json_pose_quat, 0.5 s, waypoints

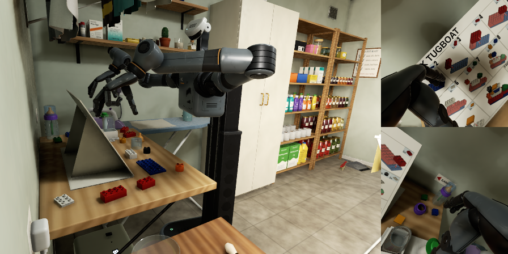R 531 -164 221, 0 0 -100, 100 0 0, 96, tips 17 -13 122, 29 106 124, 6 107 125, -18 107 121. L 483 318 215, 0 0 -100, -100 0 0, 96, tips 17 13 122, 29 -106 123, 6 -107 125, -13 -39 72. Base. Camera 512 1093 347, -35 -91 -23, -94 35 5
{"right": {"position": [0.531, -0.164, 0.221], "rotation": [0.000, -0.707, -0.707, 0.000], "gripper": 0.096, "thumb": [0.017, -0.013, 0.122], "index": [0.029, 0.106, 0.124], "middle": [0.006, 0.107, 0.125], "ring": [-0.018, 0.107, 0.121]}, "left": {"position": [0.483, 0.318, 0.215], "rotation": [0.000, 0.707, -0.707, 0.000], "gripper": 0.096, "thumb": [0.017, 0.013, 0.122], "index": [0.029, -0.106, 0.123], "middle": [0.006, -0.107, 0.125], "ring": [-0.013, -0.039, 0.072]}, "base": [0.000, 0.000, 0.000]}

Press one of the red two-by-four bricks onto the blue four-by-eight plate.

{"right": {"position": [0.531, -0.164, 0.220]}, "left": {"position": [0.469, 0.344, 0.200], "rotation": [0.000, 0.680, -0.733, 0.000], "gripper": 0.078, "thumb": [0.017, 0.000, 0.123], "index": [0.028, -0.092, 0.125], "middle": [0.006, -0.094, 0.125], "ring": [-0.013, -0.040, 0.067]}}
